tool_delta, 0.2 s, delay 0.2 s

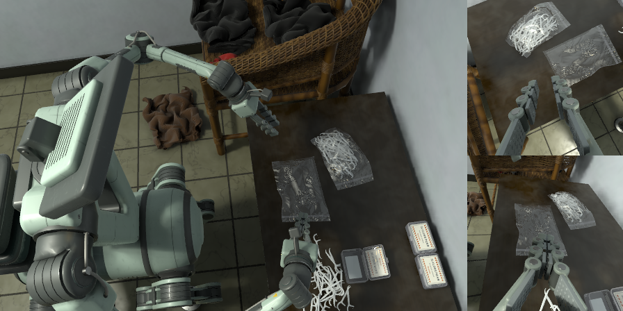R 105 1069 352, 17 53 83, 98 -1 -19, 0. L 35 1046 634, 54 83 -14, -14 -8 -99, 24. Camera 1644, -7 89 46, 100 8 0

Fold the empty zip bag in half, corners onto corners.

R468512547512490495500 L479534559521485482500
